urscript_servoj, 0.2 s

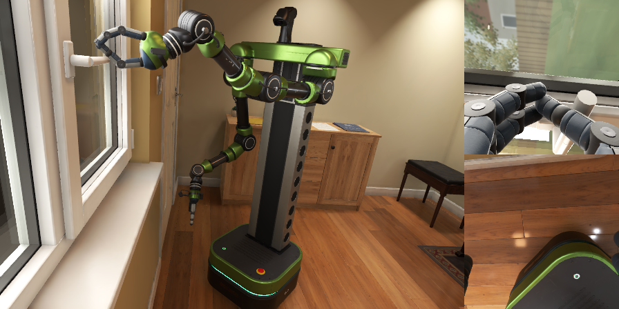R joints 14 -21 92 46 -53 96, 352 -221 522, 8 0 -100, -69 -72 -6, 126, tips 0 -75 146, 12 74 147, -12 74 147. L joints -4 86 36 13 -73 -14, 976 94 1351, 94 -35 2, 2 -1 -100, 0, tips 0 3 143, 12 -5 146, -12 -5 146. Torso joints 510. Camera 1334 778 1360, -75 -58 -32, -64 76 10
servoj([0.2476, -0.3698, 1.6047, 0.7987, -0.9309, 1.6716]) # right
rq_move(0) # right
set_thumb([0.000, -0.075, 0.146]) # right
set_index([0.012, 0.074, 0.147]) # right
set_middle([-0.012, 0.074, 0.147]) # right
servoj([-0.0735, 1.5056, 0.6347, 0.2261, -1.2733, -0.2464]) # left
rq_move(255) # left
set_thumb([0.000, 0.003, 0.143]) # left
set_index([0.012, -0.005, 0.146]) # left
set_middle([-0.012, -0.005, 0.146]) # left
set_torso([0.510])

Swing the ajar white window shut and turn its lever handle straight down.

servoj([0.2465, -0.3677, 1.6016, 0.7989, -0.9301, 1.6715]) # right
servoj([-0.0759, 1.5242, 0.6057, 0.2259, -1.2614, -0.2445]) # left
set_thumb([0.000, 0.003, 0.144]) # left
set_index([0.012, -0.003, 0.146]) # left
set_middle([-0.012, -0.003, 0.146]) # left
set_torso([0.504])
